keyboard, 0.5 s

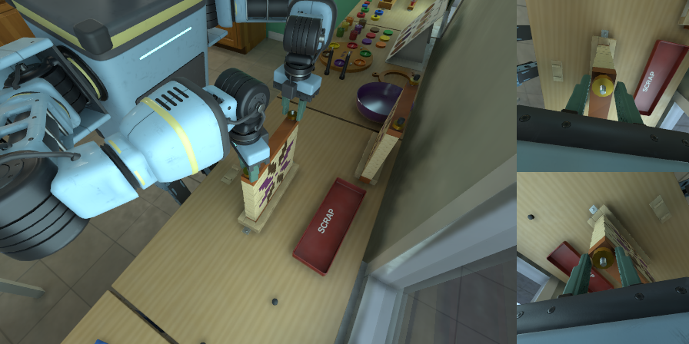R -32 448 328, 0 100 1, -49 -1 87, 36. L 88 448 528, 0 100 0, 80 0 -59, 36. Base. Camera 733, -2 81 58, 100 2 0

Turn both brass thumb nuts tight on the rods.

R> d1 s1 q60 l1 L> d1 s1 q60
